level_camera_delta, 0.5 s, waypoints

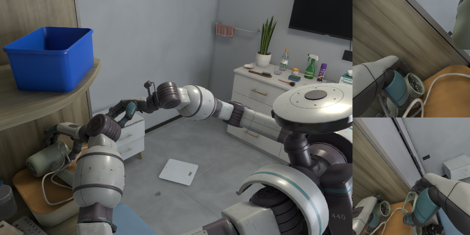R -234 601 995, -66 54 -53, -55 13 82, 67, tips 21 14 154, 30 101 155, 6 103 154. L -407 653 873, -51 86 -2, 75 44 -50, 70, tips 22 -14 154, 30 -105 155, 6 -105 155. Camera 781, 2 49 87, 100 -3 0

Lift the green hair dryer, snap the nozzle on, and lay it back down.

R480476481485504500485t506556483i499462491m501479495 L519463489518492489485t505440480i499543490m500526494
